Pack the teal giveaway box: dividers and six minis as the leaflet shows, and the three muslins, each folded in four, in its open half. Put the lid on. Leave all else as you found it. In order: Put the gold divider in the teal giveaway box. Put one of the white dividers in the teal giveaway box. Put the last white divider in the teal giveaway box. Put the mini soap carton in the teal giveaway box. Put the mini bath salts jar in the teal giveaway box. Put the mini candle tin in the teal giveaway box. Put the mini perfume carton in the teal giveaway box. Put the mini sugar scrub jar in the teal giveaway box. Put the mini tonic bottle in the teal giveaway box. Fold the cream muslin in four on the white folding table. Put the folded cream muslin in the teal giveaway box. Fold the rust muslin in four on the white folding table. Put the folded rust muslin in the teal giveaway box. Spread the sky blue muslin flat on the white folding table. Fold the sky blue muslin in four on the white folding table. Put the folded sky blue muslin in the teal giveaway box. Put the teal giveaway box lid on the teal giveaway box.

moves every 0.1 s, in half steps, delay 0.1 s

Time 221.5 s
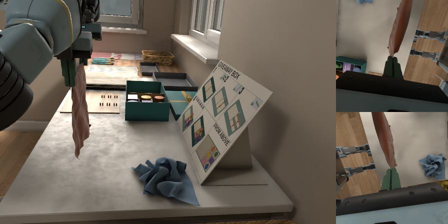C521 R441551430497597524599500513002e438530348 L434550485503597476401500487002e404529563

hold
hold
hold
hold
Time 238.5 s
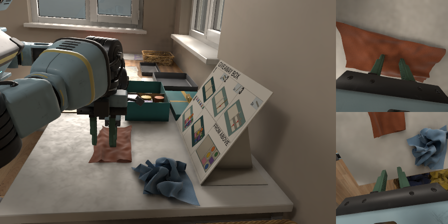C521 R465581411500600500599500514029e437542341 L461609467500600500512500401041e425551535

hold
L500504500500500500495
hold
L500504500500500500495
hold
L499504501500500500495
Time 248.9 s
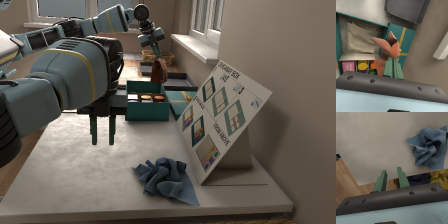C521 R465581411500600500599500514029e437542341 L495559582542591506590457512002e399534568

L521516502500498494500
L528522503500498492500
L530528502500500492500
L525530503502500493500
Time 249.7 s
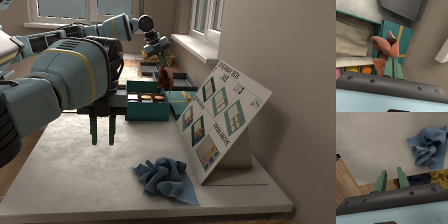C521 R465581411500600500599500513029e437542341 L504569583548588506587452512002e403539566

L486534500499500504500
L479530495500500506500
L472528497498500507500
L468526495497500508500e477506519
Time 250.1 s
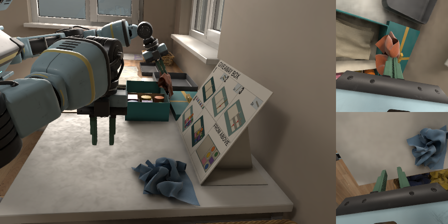C521 R465581411500600500599500514029e437542341 L502576583546589506588454512002e401543569

L465524495498500507500e474504522
L465524495498500507500e476504521
L466524496498500507500
L466526496500500506500
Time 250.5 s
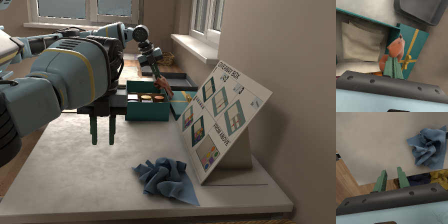C521 R465581411500600500599500514029e437542341 L494582582541591505590459513002e395544573

L465524495499500504500
L465524495499500504500
L468524495499500504500
L469524497500502506500
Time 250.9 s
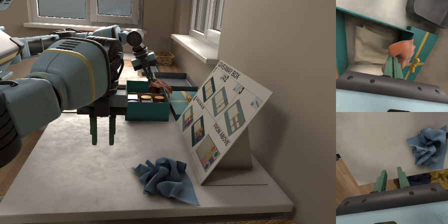C521 R465581411500600500599500514029e437542341 L488586581538592505591462513002e389546577

L469522497
L470522495499500504500
L470522495
L472522497499500504500
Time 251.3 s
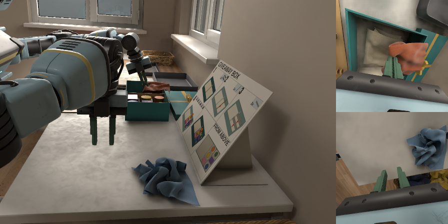C521 R465581411500600500599500514029e437542341 L480592580535594504593465513002e383548580

L472520499
L473520495500500503500
L475518497500500503500
L477518497
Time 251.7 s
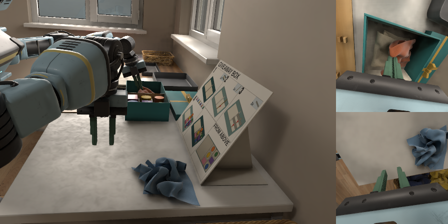C521 R465581411500600500599500514029e437542341 L474596579533594504593467513002e378550582

L477518497500500503500
L480516497
L484510498
L492506500499500501500
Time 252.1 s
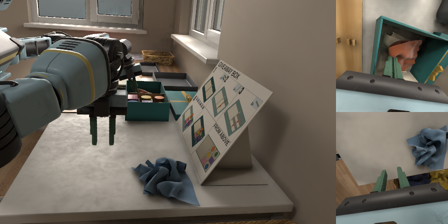C521 R465581411500600500599500514029e437542341 L469600578531595504594468513002e375551584

hold
hold
L499500499
hold
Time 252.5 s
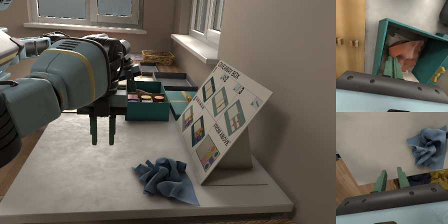C521 R465581411500600500599500514029e437542341 L468601578531595504594469513002e374551584

hold
hold
hold
L501500501500500500514
L504500501
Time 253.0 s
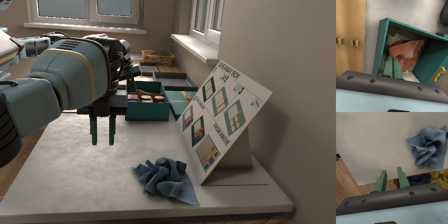C521 R465581411500600500599500514029e437542341 L468601578531595504594469513002e374551584

L506498500
L503496500
L500492500
L500490500500500503500e504488499
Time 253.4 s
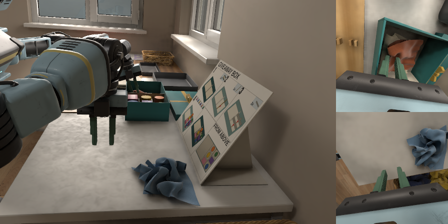C521 R465581411500600500599500514029e437542341 L469600578531595504594469513016e374551584

L500482500500500506500
L500472500500500506500
L499464499498500507500
L500460500500500508500
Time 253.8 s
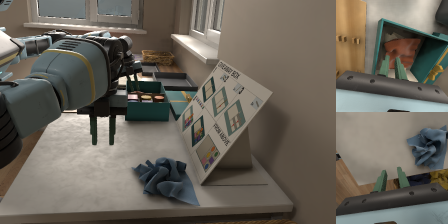C521 R465581411500600500599500513029e438542341 L469596578527596503595472513016e376549583

L503456500498500513500
L504448499498500518505
L506442494498504521500
L509438492498508521510
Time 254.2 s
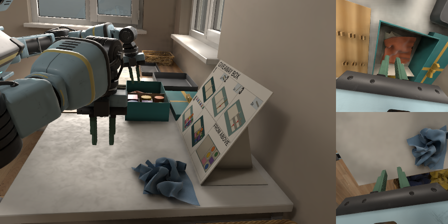C521 R465581411500600500599500514029e438542341 L469585578517599502598483513021e382545581

L510442487500512520500
L512448486500516517503
L509460489500516514500
L506474492500510508500
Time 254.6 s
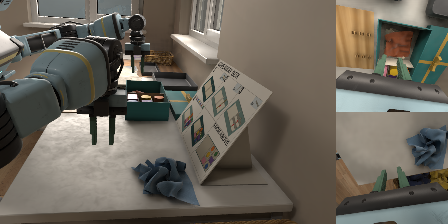C521 R465581411500600500599500514029e438542341 L471573576503600500600497503030e393539574

L503488497
L501498499501502501500
L500500500
hold
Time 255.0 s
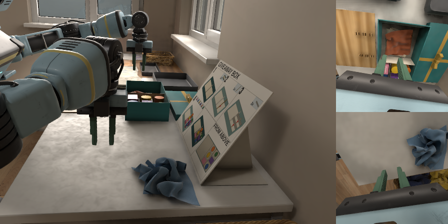C521 R465581411500600500599500514029e438542341 L472571575500600500600500500030e397537571

hold
hold
hold
L500502503
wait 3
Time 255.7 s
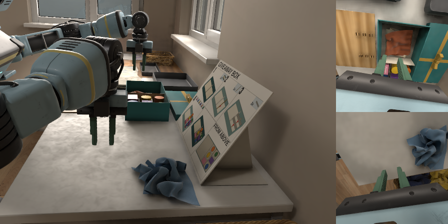C521 R465581411500600500599500514029e438542341 L472571575500600500600500500030e397537571

R501500499 L500500494500504500500e497492500
L497500486500510500500
R503500494 L496498473500520500500
R504502493 L495500463499530501500
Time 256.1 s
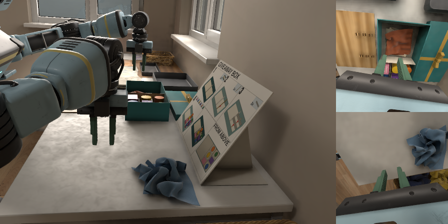C521 R465581411500600500599500514029e437542341 L472571574500600500600500496030e396536571

R504502493 L495500455499534501500
R504500493 L492500452500536500500
R506500492 L492500452500536500500
R507500493 L492500452499536499500
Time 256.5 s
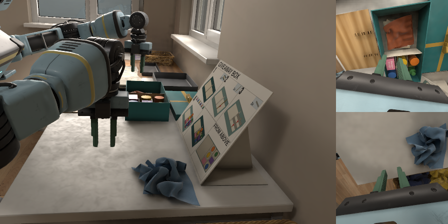C521 R466581409500600500599500513029e437542340 L471571565500600500596500473030e396537572

R506502494 L495500452499536501500
R504500493 L494500453499536501500
R506500492 L494500453500536500500
R506500492 L492500452500536500500e504496496
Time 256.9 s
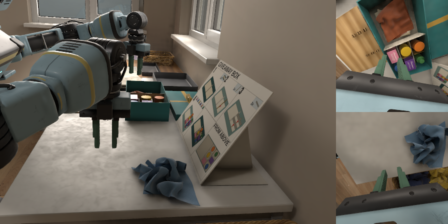C521 R468582408500600500599500514029e437543339 L469571555500600500586500448030e396538571

R504502493 L494500450499536501500e504490493
R504502493 L495498452499534501500e507496493
R506502492499500501500 L494500453500534500500e511502492
R507500493 L495500452500536500500e513502490
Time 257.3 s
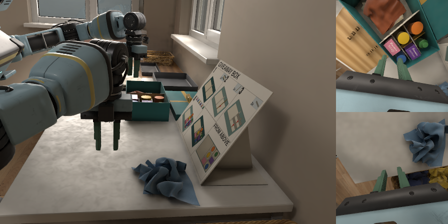C521 R469582406500600500599500514029e436543338 L468571544499600500569500428030e398537570

R507502493 L497504448500536500500e516502488
R509500492 L498502446500536500500e514496486
R509502492 L500504445500536500500
R510502493 L503504442499536501500
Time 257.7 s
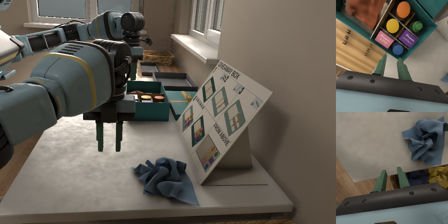C521 R470582405500600500599500514029e436543338 L467571535500600500550500413030e401537568

R510502493 L504506443499536501500
R510502493 L504506443500536500500
R510502493 L504506441499536499500
R511502495 L504504441499534499500
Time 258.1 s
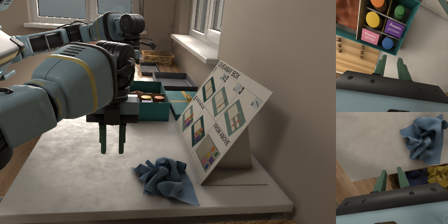C521 R472582403500600500599500514029e436543338 L468573521499600500522500402030e406537563

R511504495 L504506443500534500500
R510504493 L504506443500536500500
R510502493 L503506442500536500500e523494469
R510502493 L503504442500536500500
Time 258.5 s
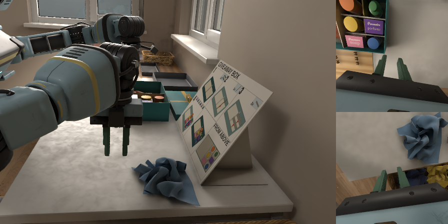C521 R475583402500600500599500514029e436544338 L469574509500600500495500400030e411538557

R510502493 L503504442500536500500
R511502492 L504508443500536500500
R511502492 L504506443500536500500
R510502493 L504506441500536500500
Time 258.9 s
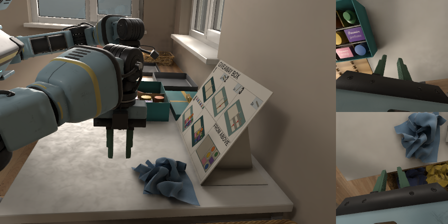C521 R477583400500600500599500514029e436544338 L470575496499600500469500405030e416537550

R511502495 L505508439499534499500
R513504493 L508510439499534499500
R514504495 L511512439497536500500e521500455
R514504495 L513512438496536499500
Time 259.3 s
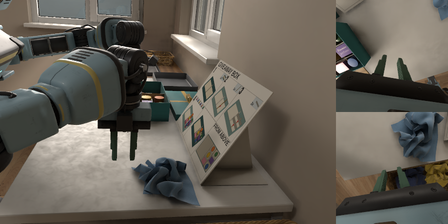C521 R479584399500600500599500514029e436544338 L471576485500600500448500414030e422538541

R514504495 L514514437496536496500
R514506495 L514516437497536497500
R514506495 L515516435496534499500
R514506495 L515516435494534497500
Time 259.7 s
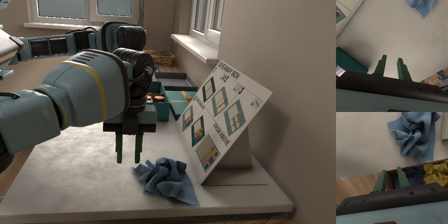C521 R483585398500600500599500514029e436544339 L474580470501600498425499434030e426539531

R514506495 L514516437496536496500
R514506495 L514516437497536497500
R516506493 L515516435497536497500e508502445
R517506495 L515516435494534497500
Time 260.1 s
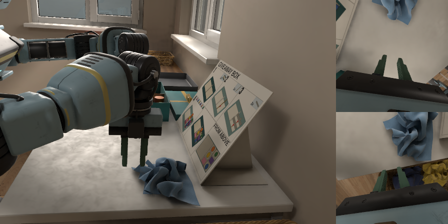C521 R486586397500600500599501514029e437545340 L477583456501600494410499456030e429542520

R516504496 L514514439494534497500
R513502496 L512514444497532497500
R509504497 L509512458497522497500
R506504497 L506506472499514499500
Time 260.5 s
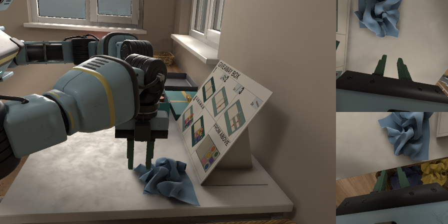C521 R489587396500600500599500514029e438546341 L480586443501600491402499480030e430543507

L503502489
hold
L500500500499500499500
hold
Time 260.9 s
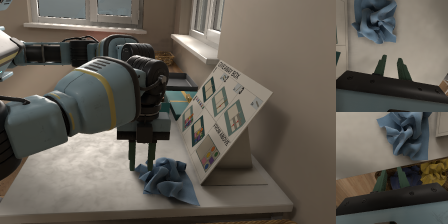C521 R490587395500600499599500514029e438546341 L481587440501600491401500486030e431543503

hold
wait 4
L500500497
hold
hold
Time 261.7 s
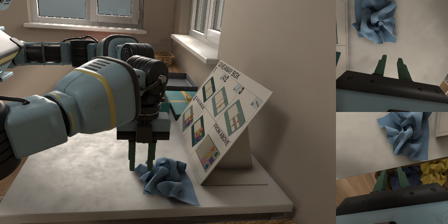C521 R490587395500600499599500514029e438546341 L481587440501599490401500487030e431544504

hold
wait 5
R503504503500504500500
R504510507500508500503
R510518513500514500500e505500511
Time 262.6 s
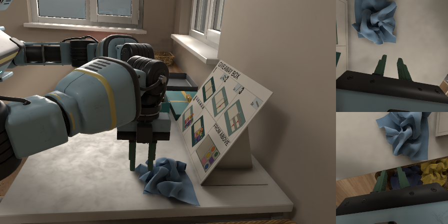C521 R490588396500600500599500512029e438546341 L481587439501599490401500487030e431544503

R512526519501520499500
R515530522501526499500
R515534522500528500500
R514532520500526500500
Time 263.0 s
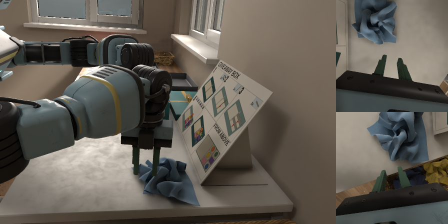C521 R493594400500600500600500496032e439547344 L481587439501599490401500487030e430543503

R510532519500524500503
R508530514500516500500
R507528510500508500500
R504524507500504500500
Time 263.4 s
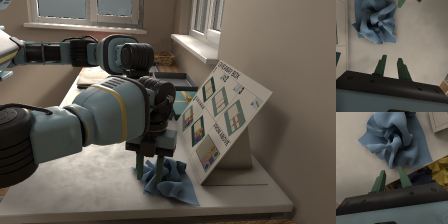C521 R495600403500600500598500481035e441551348 L481587439501599490401500487030e430543503

R503520506501504499500
R501514504
R500508500499502499500
R500504500
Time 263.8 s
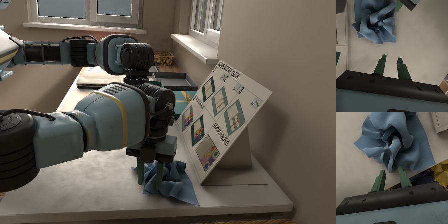C521 R495604404501600500598500479035e441553349 L481587439501599490401500487030e430543503

R500502500500500500500
hold
hold
hold
R500500500500498500497
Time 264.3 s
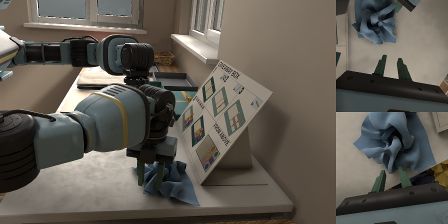C521 R495605404501600500598499479035e441553349 L481587439501599490401500487030e430543503

R499502501500494500500
R497506500500488500500
R497510500500484500496
R497512500500484500500
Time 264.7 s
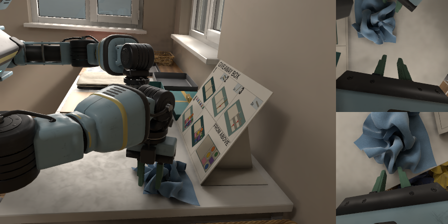C521 R495605404501600500598499482032e441554349 L481587439501599490401500487030e430543503

R497512500501488501500
R497512500501492501500
R499512499
R500510500
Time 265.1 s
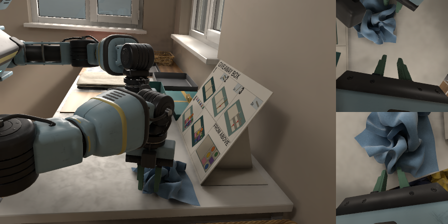C521 R495608404500600501600500492028e441555349 L481587439501599490401500487030e430543503

R500510500e501496499
R500508500
hold
R500506500 L501498501
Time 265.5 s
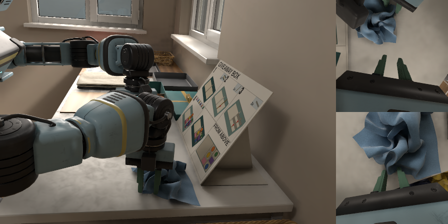C521 R495609404500600501600500493028e441555348 L481588439501599490401500487030e431544503

hold
hold
hold
R499506499499500501495
hold
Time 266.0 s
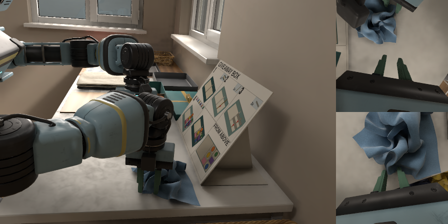C521 R495609404500600501600500493028e441555348 L481587439501599490401500487030e431544504

R500506500499500501495
hold
R499506499500500500495
hold
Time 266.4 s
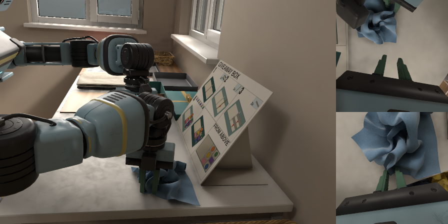C521 R495609404500600500600500493019e441555349 L481587439501599490401500487030e431544504

R499506499499500501495
hold
R499506501499500501497
hold
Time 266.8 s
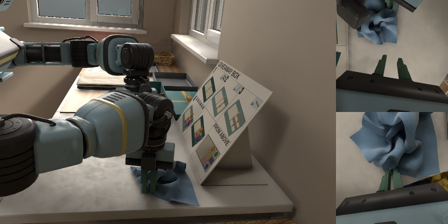C521 R495609404500600500600500493009e441555349 L481587439501599490401500487030e431544504

R499506499501500501497
hold
hold
R500506500499500501504
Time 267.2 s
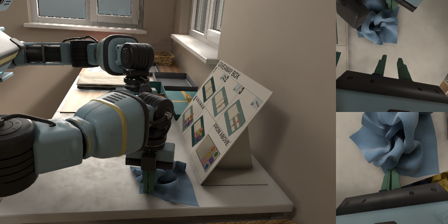C521 R495609404500600501600500493002e441555348 L481587439501599490401500487030e431544504

hold
hold
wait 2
R499504499501498499500 L501506496500498500500
R499504499503496500500 L503510492
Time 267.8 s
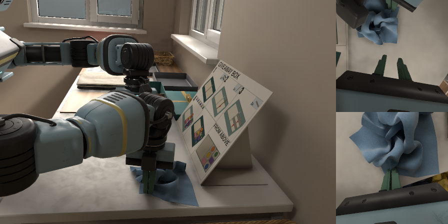C521 R495609404500600500600500493002e441555349 L481587439501599490401500487030e431544504

R499504499503498500500 L502508493501498501500
Le500510492
Le499518499
R500502497503496500500 L502510493500498500500
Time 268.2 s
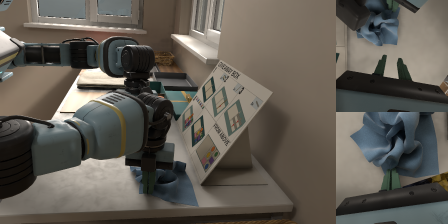C521 R494609404500600502600500494002e441555348 L481589438501600491401499485030e431545502

R500498497508492500500 L505524482501492499500
R499496496513488499500 L508532473501488499500
R499494496516486499500 L508536470500488500500
R499492496514486500500 L508536473500488500500
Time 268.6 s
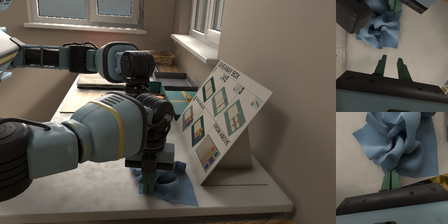C521 R494609404500600507600500500002e440555345 L482593435502600491402500480030e430548498

R500492497513488502500 L508534476501488499500
R500494494511490500500 L506532480500488500500
R500496494511492500500 L506528483500488500500
R499496496511492500500 L506526489500490500500
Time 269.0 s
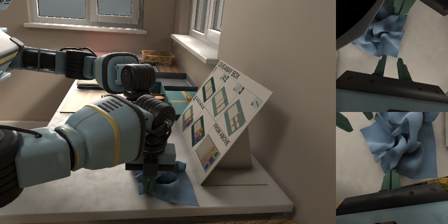C521 R494607403499599516600500508002e438556342 L483599430502600492404500473030e430552491

R499496496508494500500 L503524489500494500500
R500498497506496500500 L502524493
R500498500 L501520496
R500498500 L501516499
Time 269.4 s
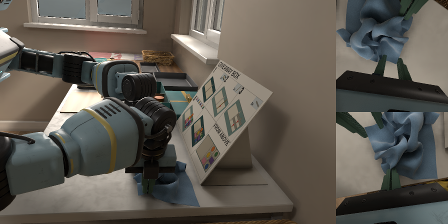C521 R494607402498597523599500513002e437557340 L484605428502600492406500467030e429554487

R499498499501500501500 L500510500
hold
L501502501
hold
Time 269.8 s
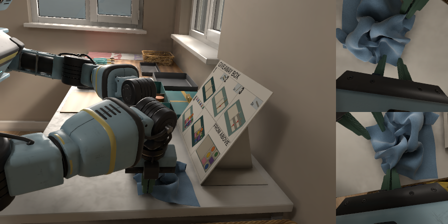C521 R494606401497597524599500513002e437557339 L485608427503600492406500467030e429555487

hold
L499500499500498500497
hold
L500500500500500500500
